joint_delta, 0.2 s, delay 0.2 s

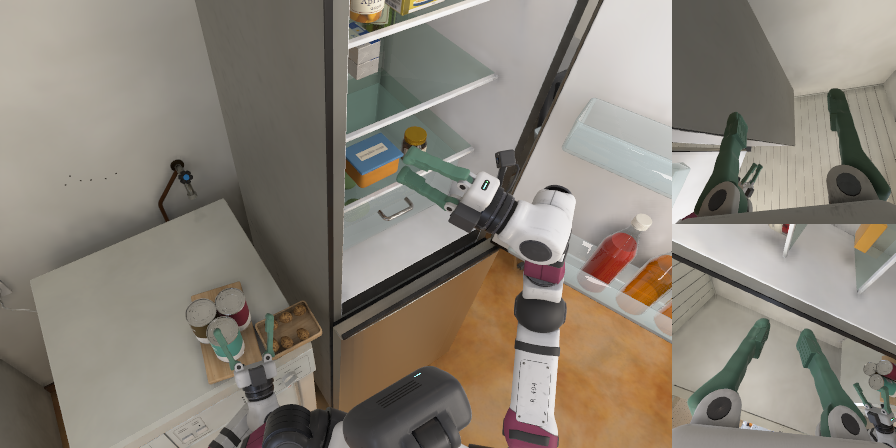R joints 113 22 64 -102 66 -95, 382 86 648, 28 95 15, 17 11 -98, 36. L joints -44 46 142 -97 -63 -72, 257 378 211, 70 41 59, -58 81 12, 100. Torso joints 640. Camera -122 85 1145, 59 14 -79, 23 -97 0

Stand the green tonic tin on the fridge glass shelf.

R504519496500498497500 L392360490508598551500
